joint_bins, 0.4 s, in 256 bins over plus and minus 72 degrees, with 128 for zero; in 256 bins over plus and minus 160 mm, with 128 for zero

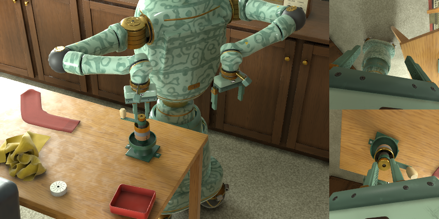R joints 94 85 -78 135 131 -115 109, 351 -345 171, 0 0 -100, -34 -94 0, 29. L joints 114 12 -105 110 125 -89 121, 397 1 139, -1 0 -100, 0 -100 0, 110. Torso joints 260. Camera 1687 -980 1268, -71 39 -59, 48 87 -1

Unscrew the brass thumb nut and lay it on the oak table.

122 128 134 128 128 127 50 40 128 128 128 128 128 128 128 255 128
